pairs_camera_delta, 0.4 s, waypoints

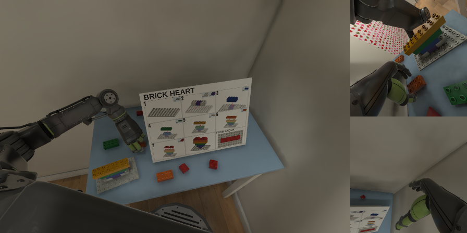R 249 -295 343, 0 60 80, 25 -77 58, 96, tips 15 -12 123, 21 106 124, 4 106 125, -13 107 122, -28 104 102. L -167 113 674, 20 49 85, -50 -69 52, 48, tips 15 -16 125, 24 -79 125, 6 -79 126, -10 -40 66, -22 -39 60. Base. Camera 650, 0 -59 -80

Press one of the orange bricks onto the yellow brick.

R: position x=+0 y=+0 z=+0 rotation rx=-0.1 ry=+0.0 rz=+0.0 | L: position x=+1 y=+13 z=+18 rotation rx=+0.1 ry=+0.0 rz=+0.0 grip=-9 thumb thumb_x=+0 thumb_y=-6 thumb_z=-1 index index_x=+0 index_y=+4 index_z=+0 middle middle_x=+0 middle_y=+4 middle_z=-1 ring ring_x=+0 ring_y=+0 ring_z=+0 little little_x=+0 little_y=+0 little_z=+0 | base forward=+0 left=+0 turn_left=+0.0
